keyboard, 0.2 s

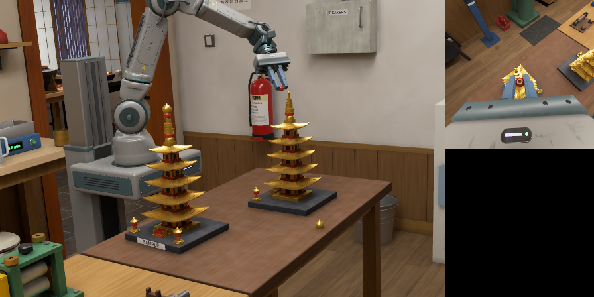R 172 245 1942, 23 71 -67, -95 0 -33, 18. Base. Camera 631, -1 22 98, 100 6 0

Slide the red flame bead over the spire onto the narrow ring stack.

> d6 r9 s3 q3 x18
